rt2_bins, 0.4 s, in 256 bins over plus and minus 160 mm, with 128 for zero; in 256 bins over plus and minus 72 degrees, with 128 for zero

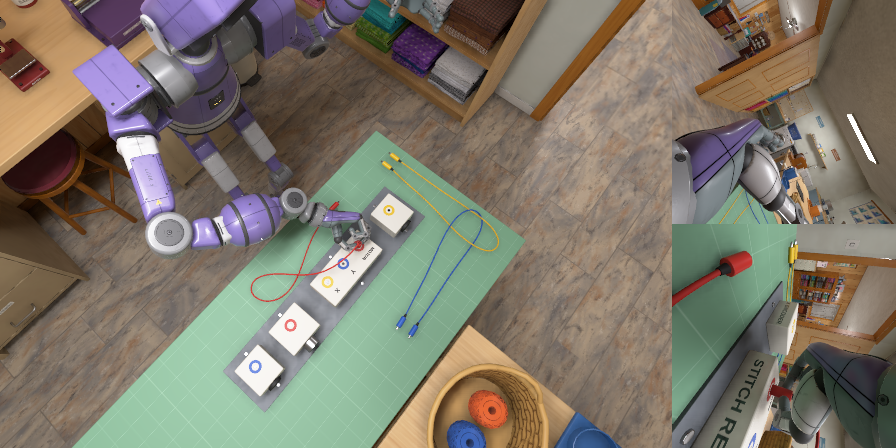R 618 4 68, 87 -18 -45, 20 98 0, 2, tips 17 34 107, 18 58 108, 6 44 66, -10 42 59. L 349 444 343, 70 -70 15, -72 -68 12, 96, tips 15 12 123, 21 -106 124, 4 -106 125, -13 -107 122. Base. Camera 771 -225 1066, -23 21 -95, 70 72 -1

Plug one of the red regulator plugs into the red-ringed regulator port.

0 126 128 128 129 129 128 242 128 126 129 128 132 129 128 129 126 128 128 127 149 114 114 153 131 126 0 128 128 128 128 128 128 128 128 128 128 128 128 128 128 128
